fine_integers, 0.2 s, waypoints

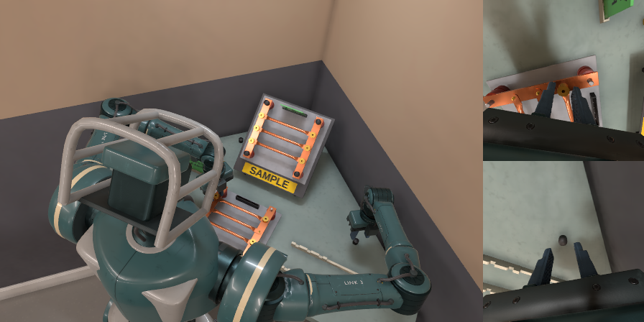R 488 -383 60, 1 0 -100, 59 -81 0, 36. L 396 90 67, 0 0 -100, 89 -45 0, 28. Base. Camera -228 -315 1178, 56 28 -78, 47 -88 2
48787,-38274,5964,29883,9669,207,3583,39630,8956,6747,26716,16447,5,2782,0,0,0

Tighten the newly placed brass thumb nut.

48779,-38267,5917,29880,9675,199,3583,39613,8958,6709,22970,21322,45,0,-11,0,0
